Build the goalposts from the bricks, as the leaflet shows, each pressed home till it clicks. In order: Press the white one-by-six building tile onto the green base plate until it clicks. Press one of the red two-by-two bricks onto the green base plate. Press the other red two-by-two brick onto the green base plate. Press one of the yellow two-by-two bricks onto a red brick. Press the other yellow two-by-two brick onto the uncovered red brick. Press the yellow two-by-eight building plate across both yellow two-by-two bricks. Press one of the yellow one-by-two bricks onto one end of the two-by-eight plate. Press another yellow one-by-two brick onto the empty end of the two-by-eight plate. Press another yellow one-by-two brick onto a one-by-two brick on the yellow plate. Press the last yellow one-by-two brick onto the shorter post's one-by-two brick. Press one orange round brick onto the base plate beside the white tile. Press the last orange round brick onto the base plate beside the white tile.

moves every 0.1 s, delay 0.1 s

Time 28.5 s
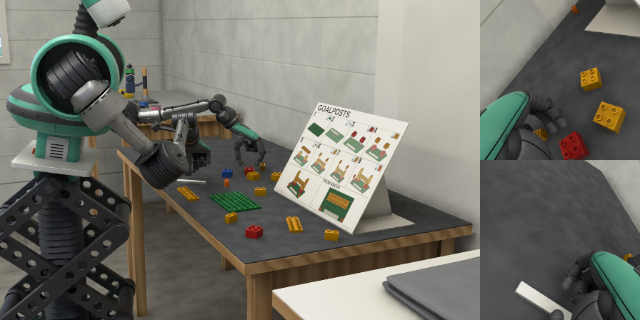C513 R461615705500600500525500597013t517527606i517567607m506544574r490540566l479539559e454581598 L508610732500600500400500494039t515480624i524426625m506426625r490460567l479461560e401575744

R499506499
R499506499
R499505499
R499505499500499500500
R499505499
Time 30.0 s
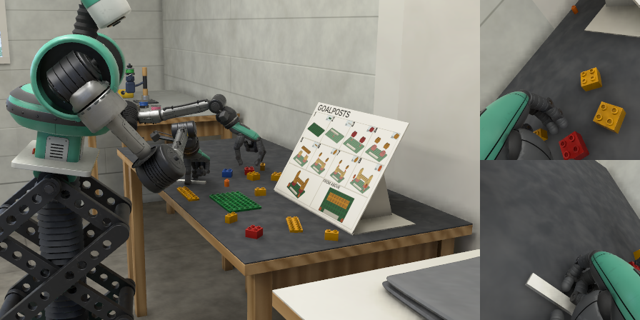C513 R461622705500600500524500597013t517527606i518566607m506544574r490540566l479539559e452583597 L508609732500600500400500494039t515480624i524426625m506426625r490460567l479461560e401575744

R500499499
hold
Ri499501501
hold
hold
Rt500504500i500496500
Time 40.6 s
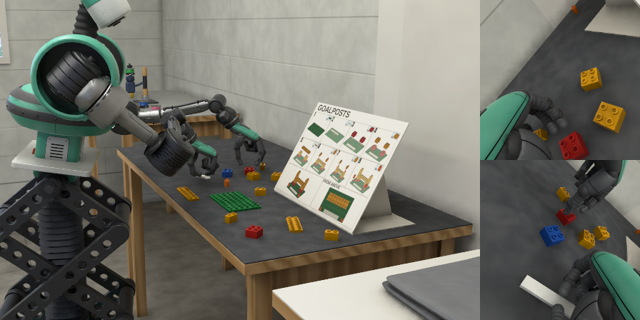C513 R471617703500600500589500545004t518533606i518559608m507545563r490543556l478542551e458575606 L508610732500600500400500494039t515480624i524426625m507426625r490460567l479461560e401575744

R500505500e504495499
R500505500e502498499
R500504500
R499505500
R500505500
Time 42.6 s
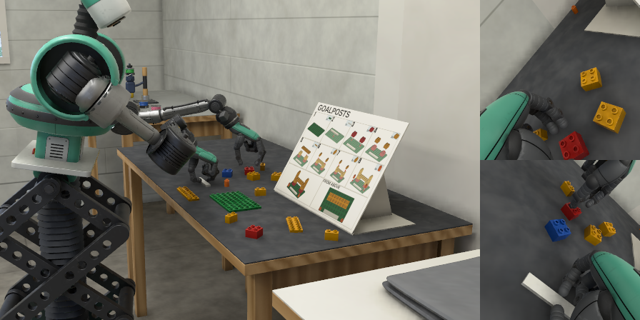C513 R471621703500600499589500545006t518532607i518560608m507545563r490543556l478542551e458574606 L508610732500600500400500494039t515480624i524426625m506426625r490460567l479461560e401575744

Rt499491501i499511500m500498507r500498506l501498505
Rt499492501i499510500m500498507r500499504l500499503
Rt499495500i499506500m500500506l501499505
Rt499498499m500501504r501498504l500500503
Rm500501503l500500502
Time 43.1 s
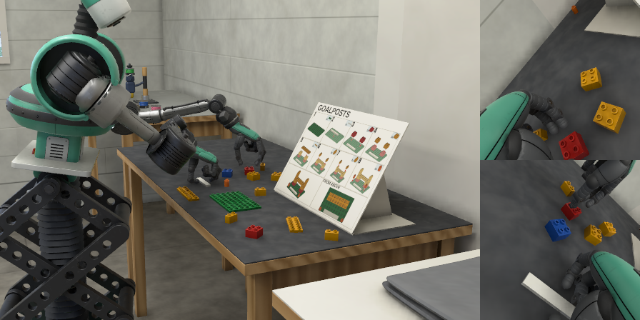C513 R471621703500600500589500545021t517521607i517572608m507543571r490541561l478540555e458574606 L508610732500600500400500494039t515480624i524426625m506426625r490460567l479461560e401575744

Rr500499503l500500502
Rr500501502l501499502
R500499500
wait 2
R500497500
R500491500501500500500
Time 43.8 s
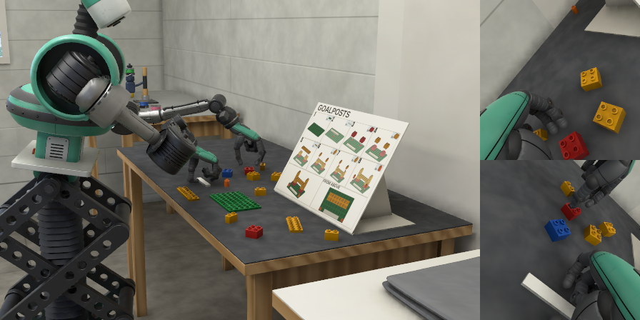C513 R471621703500600500589500545023t516521606i517573608m507544574r491540566l479539559e458574606 L508610732500600500400500494039t515480624i524426625m506426625r490460567l479461560e401575744

R500484500
R500477499e507492500
R499474500e512485502
R499475500e512483502
R500481500e508489502
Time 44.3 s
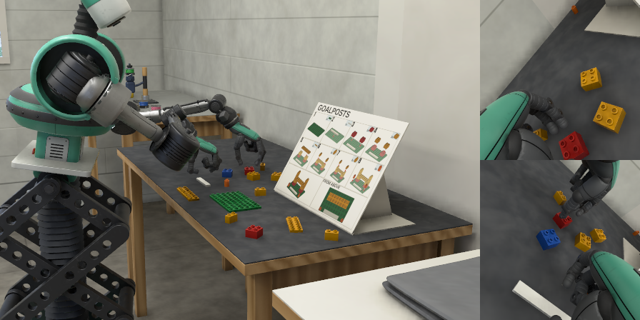C513 R471611703500600500589500545023t516521606i517573608m507544574r491540566l479539559e463569606 L508610732500600500400500494039t515480624i524426625m506426625r490460567l479461560e401575744

R500490500e503495501
hold
hold
hold
R504497488500499500500e511492488
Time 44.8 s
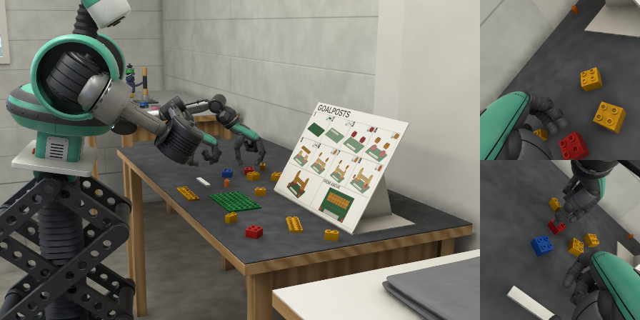C513 R471608702500600500589500545023t516521606i517573608m507544574r491540566l479539559e464567607 L508610732500600500400500494039t515480624i524426625m506426625r490460567l479461560e401575744

R509494475e518489475
R514491462500499500500e518492462
R516490454500499500500e514496454
R517488450500498500500e509497448
R518488448e503500446
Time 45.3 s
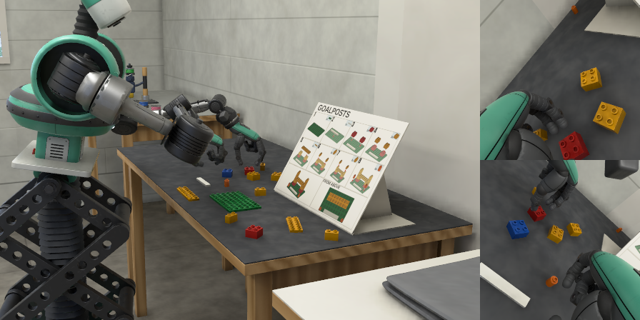C513 R477604685500600501589500546023t516521606i517573608m507544574r491540566l479539559e470564592 L508610732500600500400500494039t515480624i524426625m506426625r490460567l479461560e401575744

R518489448499498500500e500497446
R518490448e499493446
R518488448500498500500e496488446
R518488448e491486445
R518488448500498500500e487483447
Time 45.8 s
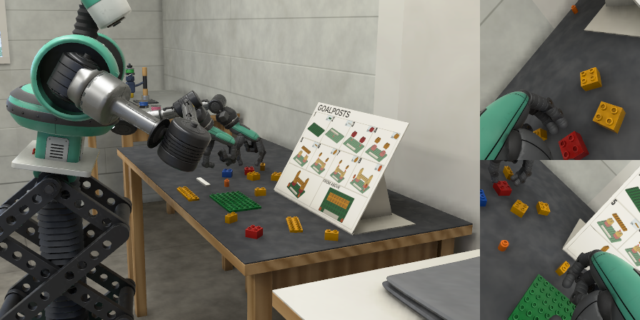C513 R486598658500600501587499549023t516521606i517573608m507544574r491540566l479539559e471561563 L508610732500600500400500494039t515480624i524426625m507426625r490460567l479461560e401575744

R517489448499498500500e483481449
R517489448
R518488449499499500500
R518489448500498500500
R518488448500498500500
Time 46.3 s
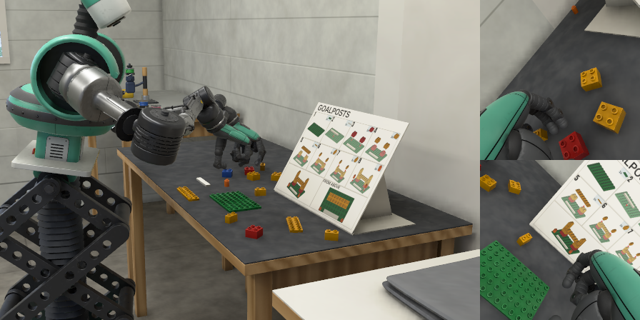C513 R497591628500600500585500552023t516521606i517573608m507544574r491540566l479539559e457549531 L508610732500600500400500494039t515480624i524426625m506426625r490460567l479461560e401575744

R517488448500498500500
R517488448
R518489448499499500500
R518491448499498500500
R517496449
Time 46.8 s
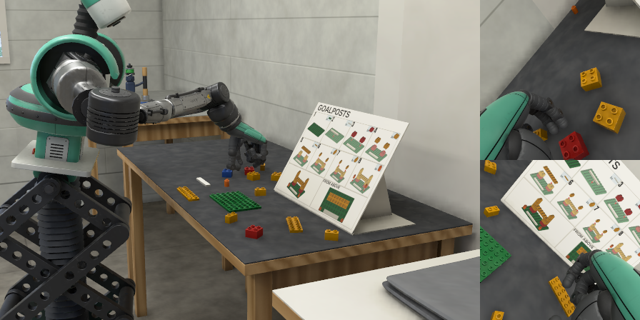C513 R506586601500600500584500555023t516521606i517573608m507544574r491540566l479539559e440536515 L508610732500600500400500494039t515480624i524426625m506426625r490460567l479461560e401575744

R516501453500499500500
R511510466500499500500
R507516479
R503513491
hold
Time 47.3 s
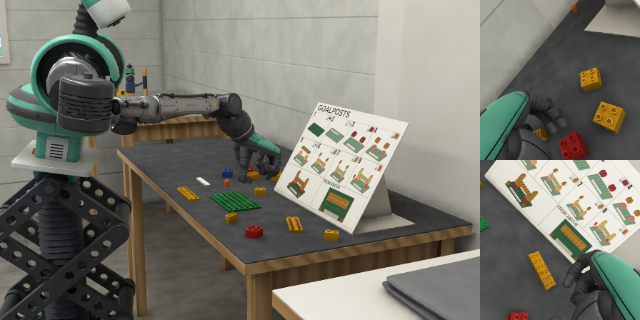C513 R512590585500600501583500556023t516521606i517573608m507544574r491540566l479539559e432532512 L508610732500600500400500494039t515480624i524426625m506426625r490460567l479461560e401575744

hold
hold
hold
R496501513t500503500i500497500
R491502527500501500500t501505500i501495500
R486504539500502500500i501495500
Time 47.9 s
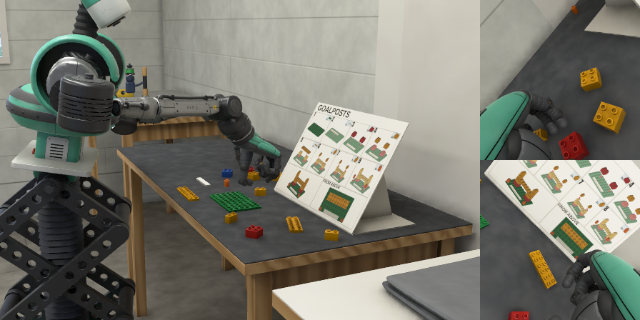C513 R511591587500600500583500556022t516521606i517572608m507544574r491540566l479539559e433533512 L508609732500600500400500494039t515480624i524426625m506426625r490460567l479461560e401575744

R484505547500502500500e526515514
R482506552500502500500t500502500
R482505554500503500500t500501500
R481506554500503501500t500499499i500497499
R481505553500502500500t500500499i499500500
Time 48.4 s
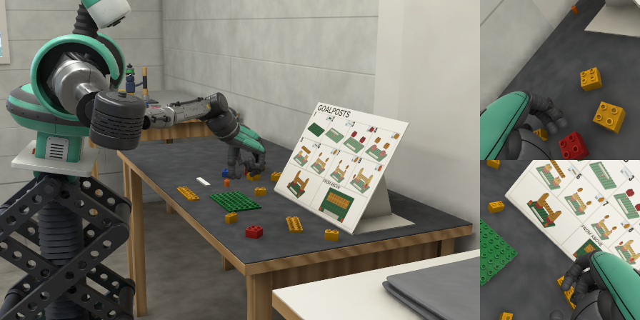C513 R502594614500600500585500552014t517527606i518567608m507544574r491540566l479539559e450545523 L508610732500600500400500494039t515480624i524426625m506426625r490460567l479461560e401575744

R481505553500502500500t500501500
R481506554500503500500i500501501e532523544
R481506554500503500500
R481505553500502500500
R480505553500502500500
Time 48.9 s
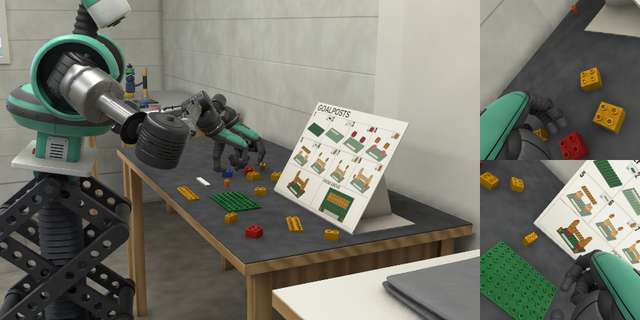C513 R491597642500600500588500548013t517527606i517567608m507544574r491540566l479539559e466558548 L508609732500600500400500494039t515480624i524426625m506426625r490460567l479461560e401575744

R481505553501503500500e516515556
R481506554e512512557
R481505554500502500500e508510558
R480505553500502500500e503509558
R480505553500502500500e498506557
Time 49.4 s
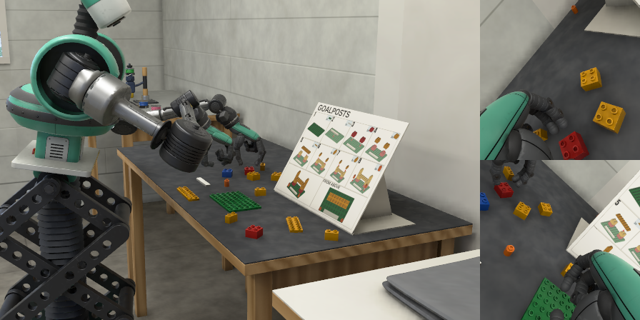C513 R482599668499600500589501545013t517527606i517567608m507544574r491540566l479539559e471563572 L508610732500600500400500494039t515480624i524426625m506426625r490460567l479461560e401575744

R481507552500502500500e493504556
R481510551501503500500e490501553
R482517548e489499548
R484522542501502500500e486500541
R490525528
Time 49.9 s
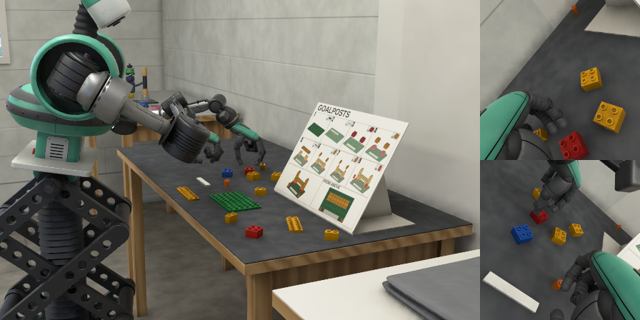C513 R472606697499600499591501540013t517527606i517567608m507544574r491540566l479539559e466565605 L508610732500600500400500494039t515480624i524426625m506426625r490460567l479461560e401575744

R495525514
R498517504
hold
hold
R500500500
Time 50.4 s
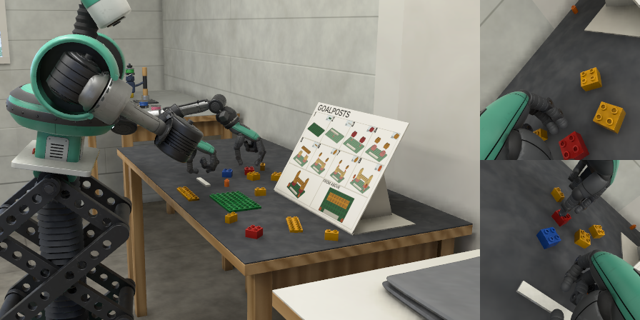C513 R470614703499600500592501539013t517527606i517567608m507544574r491540566l479539559e463567609 L508610732500600500400500494039t515480624i524426625m506426625r490460567l479461560e401575744

R500501500
R500503500
R500504499
R500505499
R500506500
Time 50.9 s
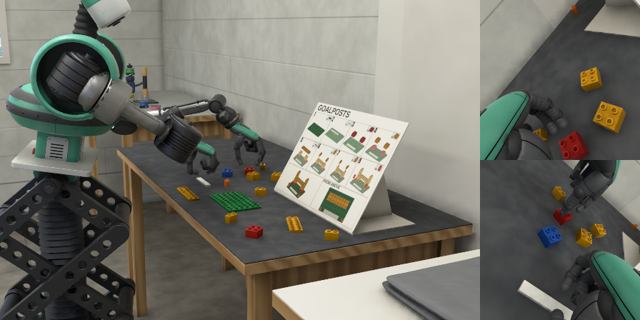C513 R470616703499600500592501540013t517527606i517567608m507544574r491540566l479539559e463568608 L508610732500600500400500494039t515480624i524426625m506426625r490460567l479461560e401575744

R500506500
R500505500500500499500
R501505500
R500505500
R500505500500499500500
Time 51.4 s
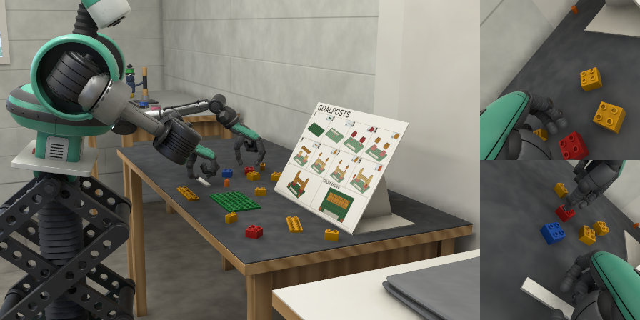C513 R470619703500600500592500539013t517527606i517567608m507544574r491540566l479539559e462568608 L508610732500600500400500494039t515480624i524426625m506426625r490460567l479461560e401575744

R500505499
R500505499
R500504500
R500504500
R500504500
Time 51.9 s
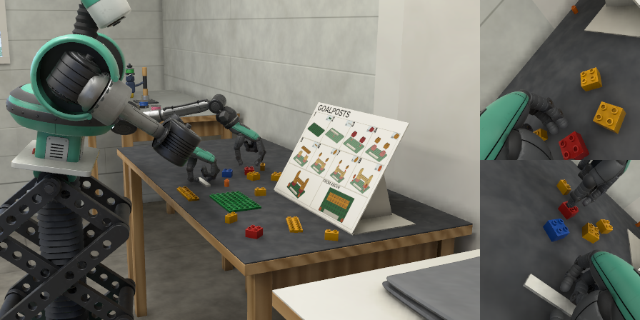C513 R470622703500600500592500540013t517527606i517567608m507544574r491540566l479539559e461569608 L508610732500600500400500494039t515480624i524426625m506426625r490460567l479461560e401575744

R500504500
R499503500
R500500500
hold
hold
hold
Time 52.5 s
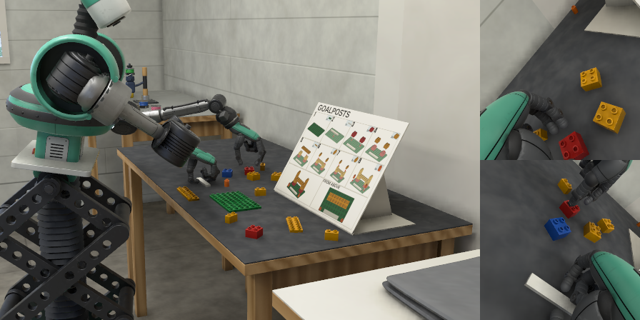C513 R470622703500600500592500540013t517527606i518566608m507544574r491540566l479539559e461570608 L508610732500600500400500494039t515480624i524426625m506426625r490460567l479461560e401575744

hold
Ri499501500
R499500500t500501500i500499500
Rt500505500i500495500
hold
Ri500495500
Rt500502500i500495500
Ri500495500
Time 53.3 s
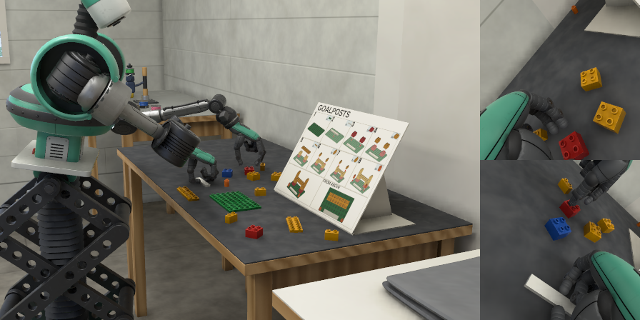C513 R470622703500600500592500540005t517532606i518561608m507544574r491540566l479539559e461570608 L508610732500600500400500494039t515480624i524426625m506426625r490460567l479461560e401575744

Rt500498500i500499500
Rt500500499i500499499
Rt501504498i501497498m500500497r500500497l500500497
Rt501505497i501496497
Rt501504498i501496498m500500497r500500497l501500497
R500497499t500505498i501493498m500500497r499500497l501501498
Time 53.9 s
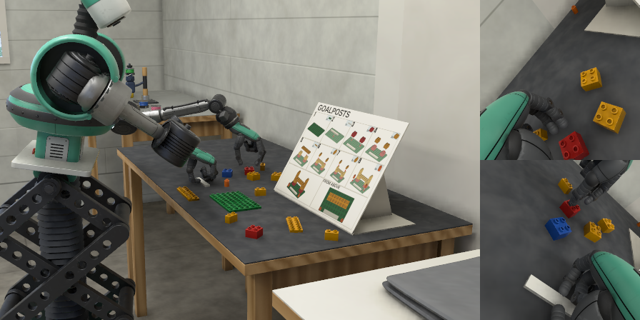C513 R470622703500600500592500540004t518533606i518560607m507544571r491540563l479539557e461570608 L508610732500600500400500494039t515480624i524426625m506426625r490460567l479461560e401575744

R500493499m500500497l501501498
R501487498t500505498i501493497m500500497r500500497l500500498
R502483495m500500497l500500498
R505480483m500500497r500501497l500500498
R509478468500501500500
